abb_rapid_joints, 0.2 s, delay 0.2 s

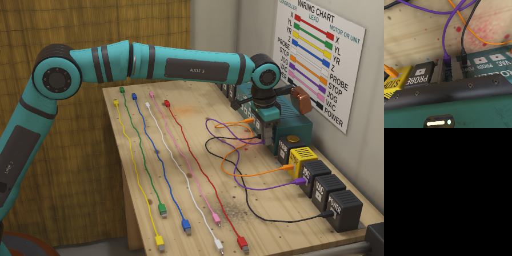R joints -1 26 72 0 73 -5, 946 20 890, 14 1 -99, -10 99 0, 16. Camera 518 -1137 1587, 15 87 -48, 99 -17 0
MoveAbsJ [-1.2,26.2,72.5,0.4,73.3,-4.9], vmax, fine, tool0;
g_MoveTo 15.7;

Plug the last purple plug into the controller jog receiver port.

MoveAbsJ [-1.2,25.6,73.4,0.5,72.4,-4.9], vmax, fine, tool0;
g_MoveTo 0.0;
